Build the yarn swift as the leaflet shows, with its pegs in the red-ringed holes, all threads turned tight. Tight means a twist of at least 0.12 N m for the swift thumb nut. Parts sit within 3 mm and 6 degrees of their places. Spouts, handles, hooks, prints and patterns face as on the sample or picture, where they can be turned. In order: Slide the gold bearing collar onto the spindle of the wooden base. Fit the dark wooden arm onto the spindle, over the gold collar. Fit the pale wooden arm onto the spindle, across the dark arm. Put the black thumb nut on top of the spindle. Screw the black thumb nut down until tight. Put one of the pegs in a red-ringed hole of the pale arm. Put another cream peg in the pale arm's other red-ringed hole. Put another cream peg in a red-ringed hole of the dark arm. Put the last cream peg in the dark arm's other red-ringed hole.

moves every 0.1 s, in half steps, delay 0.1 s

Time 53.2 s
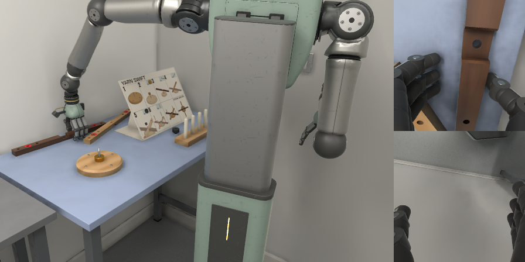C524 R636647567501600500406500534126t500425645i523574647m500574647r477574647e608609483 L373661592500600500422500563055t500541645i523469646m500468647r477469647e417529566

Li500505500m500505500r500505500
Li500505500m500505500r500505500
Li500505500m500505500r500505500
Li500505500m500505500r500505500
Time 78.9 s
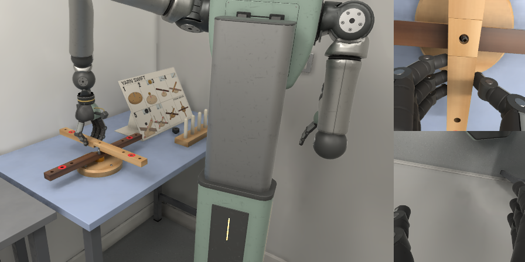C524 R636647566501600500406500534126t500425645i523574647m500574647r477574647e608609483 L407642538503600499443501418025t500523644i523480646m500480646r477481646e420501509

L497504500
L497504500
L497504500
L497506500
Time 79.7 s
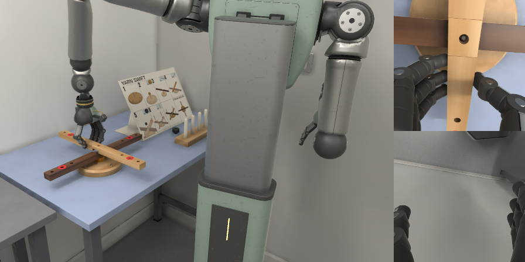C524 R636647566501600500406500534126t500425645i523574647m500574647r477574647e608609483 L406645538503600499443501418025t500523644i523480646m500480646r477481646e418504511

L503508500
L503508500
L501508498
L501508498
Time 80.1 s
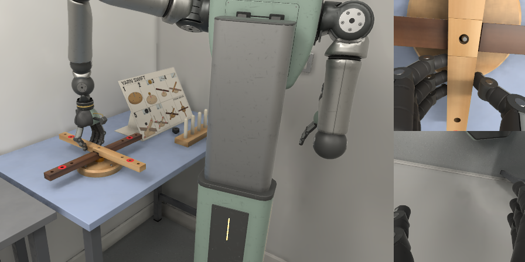C524 R636647566501600500406500534126t500425645i523574647m500574647r477574647e608609483 L406648538503600499443501418025t500523644i523480646m500480646r477481646e418506512

L501506498
L501506498
L501508498
L503508500
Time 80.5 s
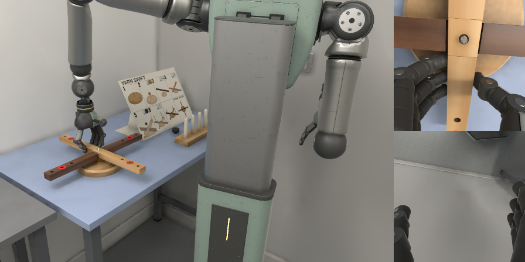C524 R636647566501600500406500534126t500425645i523574647m500574647r477574647e608609483 L406650538503600499443501418025t500523644i523480646m500480646r477481646e417508512

L503504500
L503502500
L501496498
L501496498
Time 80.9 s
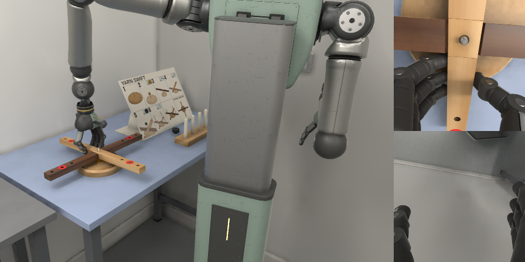C524 R636647566501600500406500534126t500425645i523574647m500574647r477574647e608609483 L406651538504600499443501418025t500523644i523480646m500480646r477481646e417509513

hold
hold
hold
hold
Lt500483494i500510497m500510497r500509497
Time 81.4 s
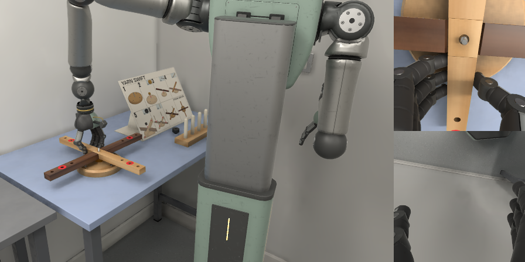C524 R636647566501600500406500534126t500425645i523574647m500574647r477574647e608609483 L406651538504600499443501418026t500523644i523480646m500480646r477480646e417509512

Lt500501500i500501500m500501500r500501500
Li500499500m500499500r500499500
hold
L501498498t500499500i500499500m500499500r500499500
Lt500500499i500499500m500499500r500499500
L503498500502500501500t500504500i500495500m500495500r500495500
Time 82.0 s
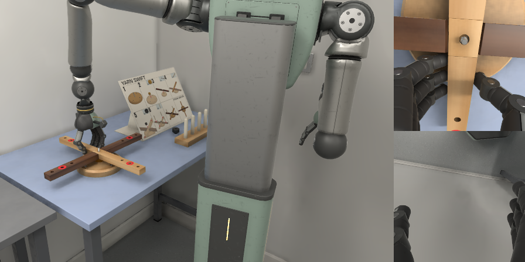C524 R636647566501600500406500534126t500425645i523574647m500574647r477574647e608609483 L406651538504600499443501418030t500526644i523478647m500478647r477479646e417508512

Lt500509500i500490500m500488500r500489500
L503494500t500509501i500492500m500491500r500491500
L501486498t500505501
L501474498
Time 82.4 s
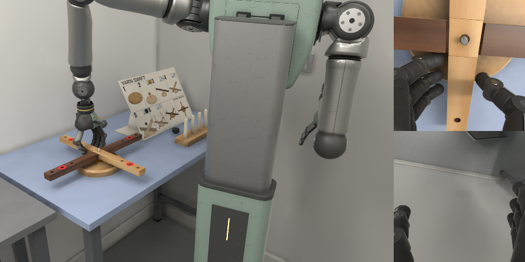C524 R636647566501600500406500534126t500425645i523574647m500574647r477574647e608609483 L406650538503600499443501418046t500533645i523470647m500469647r477470647e417507512

L501458498t500499500
L501444498t500499500
L503440497
L501448498e514454502
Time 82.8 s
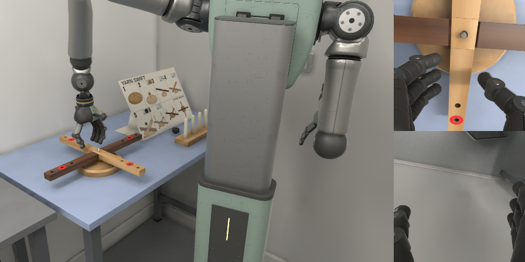C524 R636647566501600500406500534126t500425645i523574647m500574647r477574647e608609483 L406640538503600499443501418047t500533645i523469647m500468647r477469647e420498509

L502464501e508462515
L502480501e503478515
hold
hold
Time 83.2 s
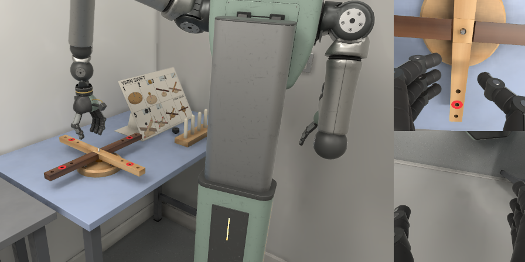C524 R636647566501600500406500534126t500425645i523574647m500574647r477574647e608609483 L406634538503600499443501418047t500533645i523469647m500468647r477469647e422493512

hold
L503498497
Lt500502500i500497501m500499500r500497501
Lt500511503i500480503m500489502r500481503
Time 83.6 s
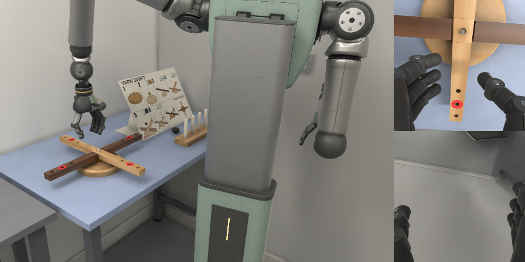C524 R636647566501600500406500534126t500425645i523574647m500574647r477574647e608609483 L406634538503600499443501418047t500533645i523469647m500468647r477469647e422493512

Lt500526504i500462500m500474503r500462500
Lt500537501i500439486m500464501r500446491
Lt500533497m500468497r500453485
Lt500523495i500471486r500465482
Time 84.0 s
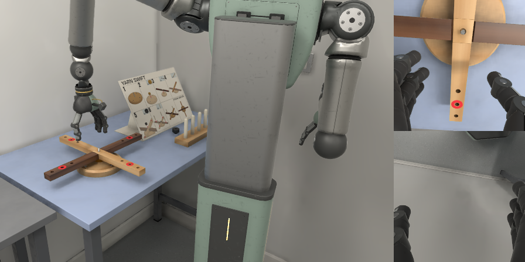C524 R636647566501600500406500534126t500425645i523574647m500574647r477574647e608609483 L406634538503600499443501418102t500559649i523421644m500439650r477424646e422493512

Li500487491
Lt500506498i500491493m500497499r500490492
Lt500503499
L504498501t500495500m500504500
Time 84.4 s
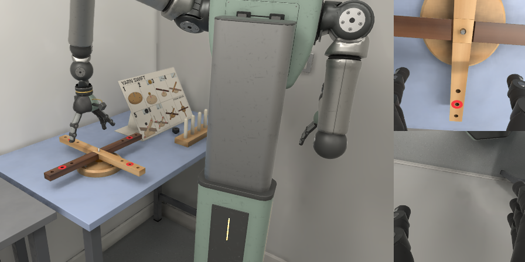C524 R636647566501600500406500534126t500425645i523574647m500574647r477574647e608609483 L406634538503600499443501418126t500575645i523399631m500426646r477399631e422493512

L509500508t500490500m500508500
L521502518500498500500t500488500m500510500
L535502533500496500500t500489500m500510500
L549502547500494500500t500491500m500510500
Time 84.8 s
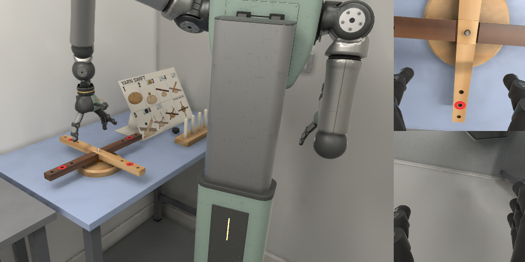C524 R636647566501600500406500534126t500425645i523574647m500574647r477574647e608609483 L409634541503600499444501417112t500565645i523398630m500436647r477398629e421493513

L560502559500494500500t500493500m500511500
L568502565499492502500t500495500m500511500
L572502569499492502500t500495500m500511500e483526535
L574502571500494500500t500494500m500512500
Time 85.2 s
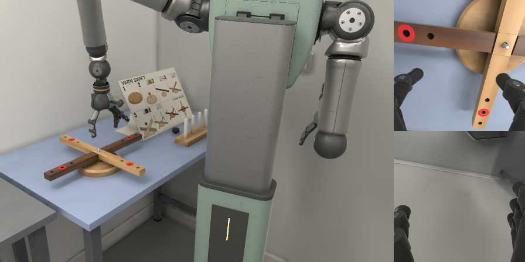C524 R636647566501600500406500534126t500425645i523574647m500574647r477574647e608609483 L420635552503600499448501415093t500558645i523398630m500447647r477398629e419496518

L570500569502494501500t500493499m500512500
L572500569502492501500t500492499m500512500
L574502571500492500500t500491500m500505500
L572502569500494500500t500491500m500505500e489548569
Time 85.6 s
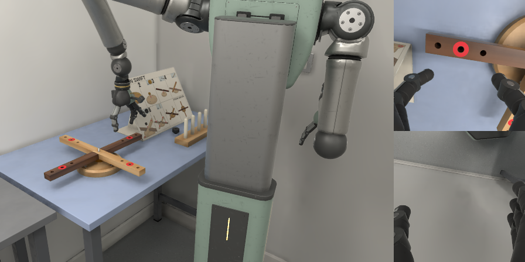C524 R636647566501600500406500534126t500425645i523574647m500574647r477574647e608609483 L436635568502600499453501412073t500551645i523398630m500460647r477398629e415502529

L572502569502494501500t500491500e493552573
L572502569502494501500t500491500m500502500e498552580
L572504569500494500500t500499500m500505499
L571504568500494500500t500489498i500501501m500521495r500503503
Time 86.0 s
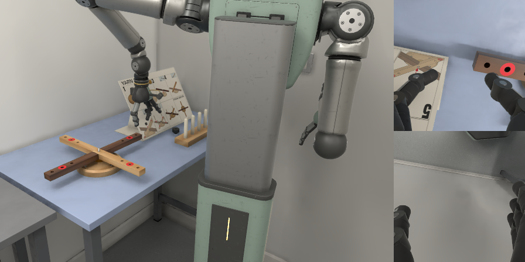C524 R636647566501600500406500534126t500425645i523574647m500574647r477574647e608609483 L451637584501600500457500410060t500542645i523398630m500465647r477398629e413513545

L571506568502494501500t500498500i500499499m500499500r500499500
L572508569500494503500t500497500m500495501
L574510568500494503500m500489502
L572514566502494501500i500498498
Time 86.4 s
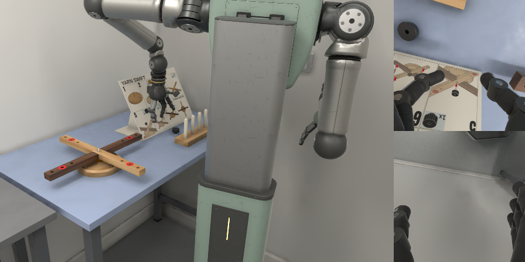C524 R636647567501600500406500534126t500425645i523574647m500574647r477574647e608610483 L466638599501600499461500408050t500537645i523399631m500470646r477398630e416524565

L565518560500494500500
L552522550500494500500
L538528535
L520530517502498501500
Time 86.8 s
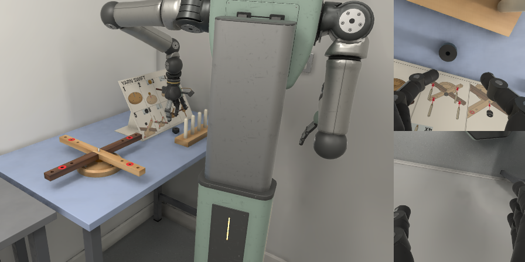C524 R636647567501600500406500534126t500425645i523574647m500574647r477574647e608610483 L480643614500600499466499406054t500537645i523399631m500465646r477399630e425533583

L507524504e513510516
L501514498e506502508
Le503496505
hold
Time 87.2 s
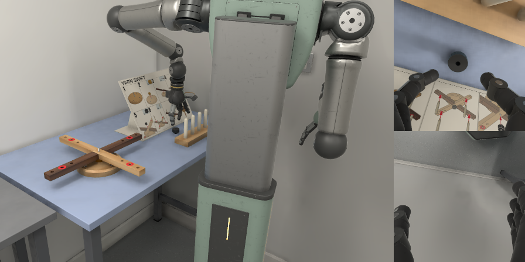C524 R636647566501600500406500534126t500425645i523574647m500574647r477574647e608609483 L483648616500600500467499406054t500537645i523399631m500465646r477399630e429536587

hold
hold
L501504496
L501514496500498500500
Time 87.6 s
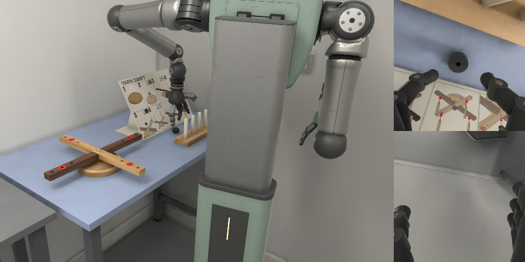C524 R636647566501600500406500534126t500425645i523574647m500574647r477574647e608609483 L483649616500600500467500406054t500537645i523399631m500465646r477399630e429536587

L500526494
L500534494
L500534494
L500530497501500498500
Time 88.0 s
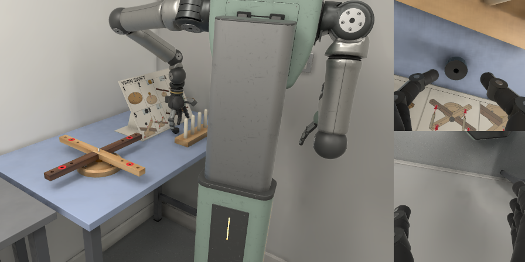C524 R636647567501600500406500534126t500425645i523574647m500574647r477574647e608609483 L483656615500600499467499405054t500537645i523399631m500465646r477399630e430539589

L501520498
L500512497t500498500i500498498m500502500
L501506496t500495500m500505500
L501504498t500492500m500508500
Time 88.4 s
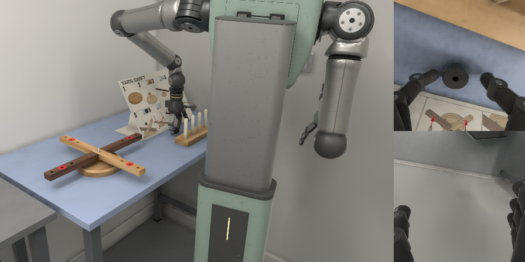C524 R636647567501600500406500534126t500425645i523574647m500574647r477574647e608609483 L483660615500600500467500406051t500536645i523399631m500467647r477399630e431540589

Lt500489500m500511500
Lt500488500m500512500
L501498496t500498500i500498498m500503500
Lt500493498i500499499m500510497r500501500
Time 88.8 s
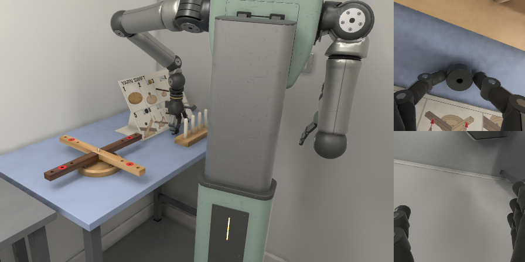C524 R636647567501600500406500534126t500425645i523574647m500574647r477574647e608609483 L483660615500600500467500406031t500526645i523400631m500477647r477399630e431540589

Lt500489497i500502502m500517494r500503503
Lt500485495i500505504m500522492r500506505
Li500507505r500506505
Lt500485495i500507505m500521492r500507505
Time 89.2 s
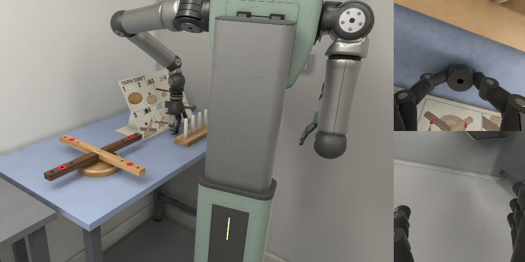C524 R636647566501600500406500534126t500425645i523574647m500574647r477574647e608609483 L483660615500600500467500406028t500525644i523405636m500479646r477404635e431540589

L501496498i500507505
L501490498i500507504r500504503
L501482498i500507504
L501468498
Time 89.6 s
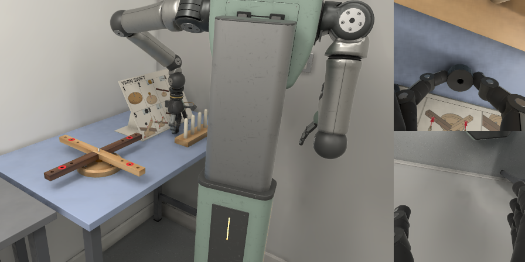C524 R636647567501600500406500534126t500425645i523574647m500574647r477574647e608609483 L483659615500600500467500406027t500525644i523412641m500479646r477412641e431540589

L501454498i500506503
L500442497500502500500
L501432496500504500500
L503434497500506500500i500504502
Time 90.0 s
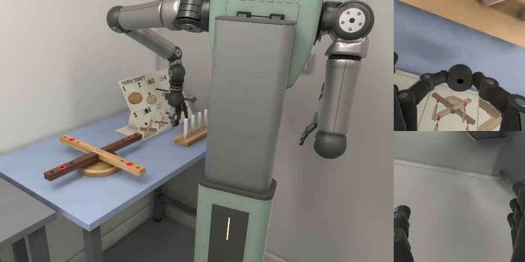C524 R636647566501600500406500534126t500425645i523574647m500574647r477574647e608609483 L483647615501600500466500406027t500525644i523419644m500479646r477411640e427535585

L501442498499508502500
L501460498499506502500
L501476498500504500500
hold
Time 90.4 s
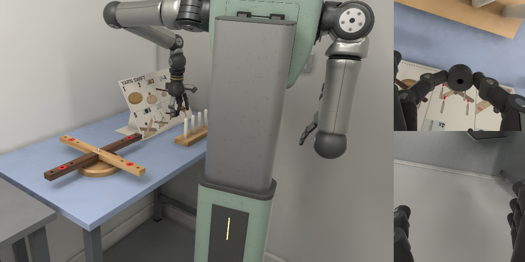C524 R636647567501600500406500534126t500425645i523574647m500574647r477574647e608609483 L483637615500600500462500408027t500525644i523422645m500479646r477411640e426532584

L501496496
hold
hold
L501498498 B500500501
B498497507
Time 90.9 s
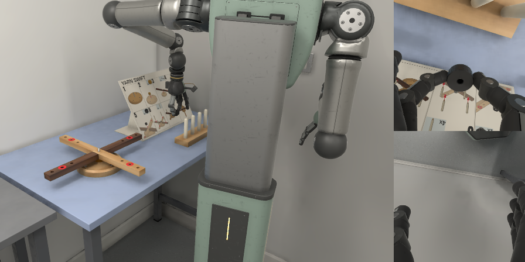C524 R636647567501600500406500534126t500425645i523574647m500574647r477574647e608609483 L483637615500600500461500408027t500525644i523422645m500479646r477411640e426532583

B495492520
B491486535
B488480547
B485476558
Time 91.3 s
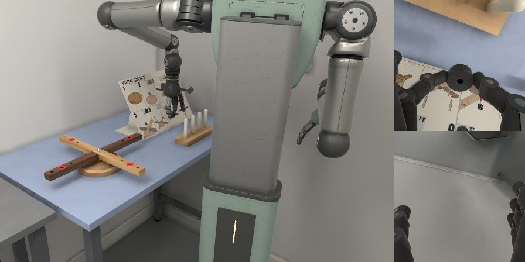C524 R633647570501600500403501525126t500425645i523574647m500574647r477574647e613609483 L476637604500600500470500404027t500525644i523422645m500479646r477411640e422532566

B483473566
B482470571
B483469573
B483470571
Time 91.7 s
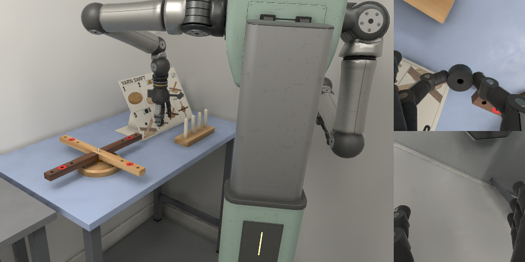C524 R627647574501600500400501507126t500425645i523574647m500574647r477574647e622609485 L467637579500600500488500401027t500525644i523422645m500479646r477411640e421532538

B484473566
B486476558
B488480550
B491486537
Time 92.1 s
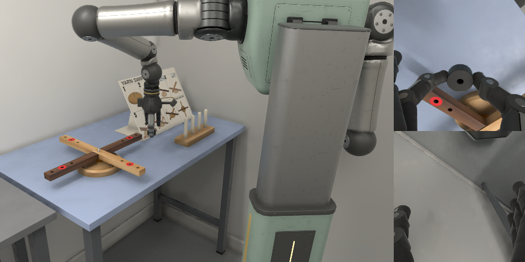C524 R621647578500600501401500487126t500425645i523574647m500574647r477574647e633609491 L463637552500600500508500400027t500524644i523422645m500479646r477411640e426532501

B494491525
hold
hold
hold
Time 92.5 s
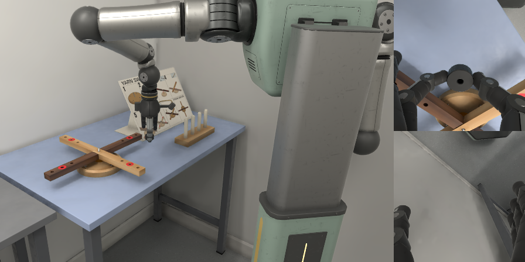C524 R619647579500600500402500482126t500425645i523574647m500574647r477574647e637609493 L462637543500600500514500401027t500524644i523422645m500479646r477411640e429532487

hold
hold
hold
hold
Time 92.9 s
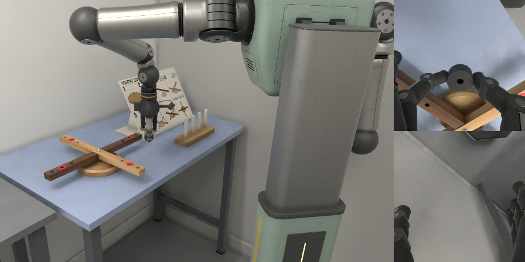C524 R618647579500600500402500482126t500425645i523574647m500574647r477574647e637609493 L462637544500600500514500401027t500524644i523422645m500479646r477411640e429532487

hold
hold
L493498496500502500500
L481496492500506500500
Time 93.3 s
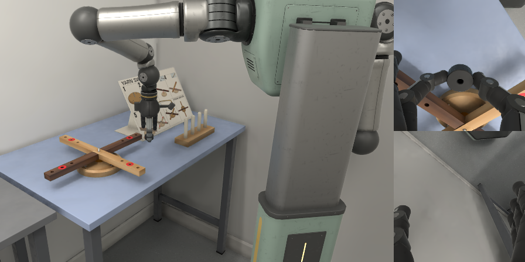C524 R618647579500600500402500482126t500425645i523574647m500574647r477574647e637609493 L461637543500600500513500401027t500524644i523422645m500479646r477411640e429532487

L463492485500514500500
L446488480500520500500
L426488476502522501500
L413488473502526501500
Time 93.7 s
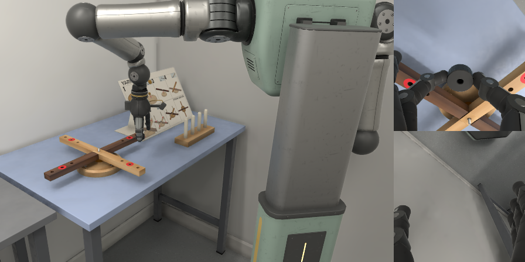C524 R618647579500600500402500482126t500425645i523574647m500574647r477574647e637609493 L449636540500600500500500400027t500524644i523422645m500479646r477411640e429528478

L405488469500528500500
L405490469499526502500
L408494472499524502500
L414498474499524502500
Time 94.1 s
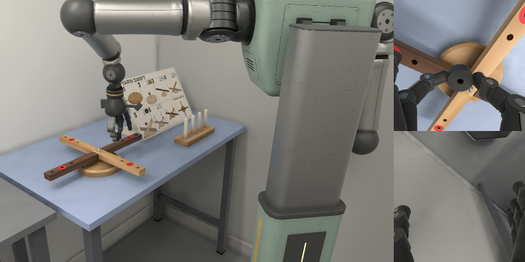C524 R618647579500600501402500482126t500425645i523574647m500574647r477574647e637609493 L431634534500600500482500402027t500524644i523422645m500479646r477411640e429525471

L433506477502522501500
L453514484502518501500
L477516491
L495514496
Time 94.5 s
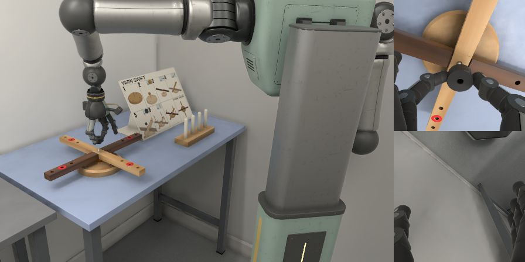C524 R618647579500600501402500482126t500425645i523574647m500574647r477574647e637609493 L417636530500600500468500405027t500524644i523422645m500479646r477411640e430524469

L503508500
hold
L503498497
L503498497500502500500
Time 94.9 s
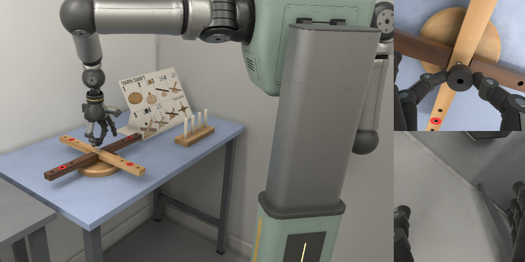C524 R618647579500600500402500482126t500425645i523574647m500574647r477574647e637609493 L417638530500600500468500405027t500524644i523422645m500479646r477411640e430524470

hold
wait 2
L503500500
L504504501
L504506501
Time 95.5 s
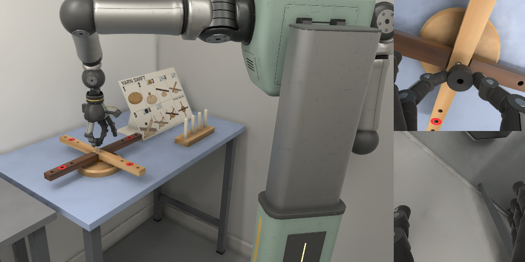C524 R618647579500600500402500482126t500425645i523574647m500574647r477574647e637609493 L417638530500600500467500406027t500524644i523422645m500479646r477411640e430524470

L504506501
L503506500
L503506500
L503506500
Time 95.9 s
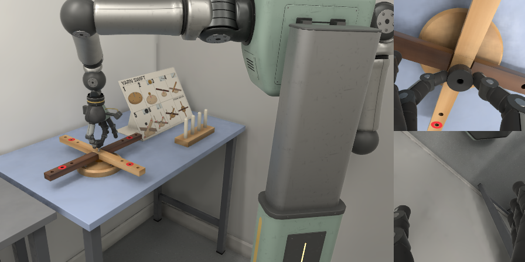C524 R618647579500600500402500482126t500425645i523574647m500574647r477574647e637609493 L417640531500600500467500406027t500524644i523422645m500479646r477411640e429525471

L501506498
L501506498
L504508498
L504506498
